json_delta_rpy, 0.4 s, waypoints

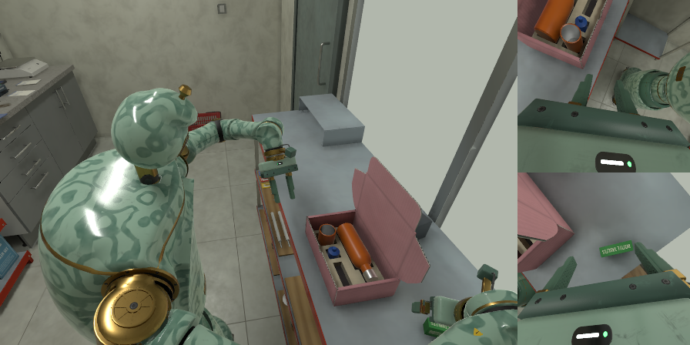R 691 -238 97, 21 44 -87, 89 -46 -1, 106. L 429 166 137, 10 -57 -82, -98 -19 1, 40. Base. Camera 265 -480 722, 11 80 -59, 99 -16 -4

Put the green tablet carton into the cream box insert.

{"right": {"position": {"x": 6.3, "y": 5.3, "z": -14.7}, "rotation": {"roll": -1.2, "pitch": 0.2, "yaw": 0.6}}, "left": {"position": {"x": -0.6, "y": -0.2, "z": 0.3}, "rotation": {"roll": -0.1, "pitch": 0.0, "yaw": 0.0}}, "base": {"forward": -0.1, "left": 0.0, "turn_left": 0.0}}
